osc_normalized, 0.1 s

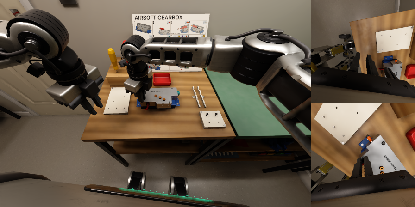R 417 98 77, 0 0 -100, 92 -39 0, 8. L 300 220 152, 0 0 -100, 96 -27 0, 19. Base. Head 6 52. Camera 114 8 437, 61 6 -79, 11 -99 0

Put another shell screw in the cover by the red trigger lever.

[0.000, 0.000, 0.000, 0.000, 0.000, 0.000, 0.59, 0.000, 0.000, 0.000, 0.000, 0.000, 0.000, 0.65, 0.000, 0.000, 0.000, 0.000, 0.000]
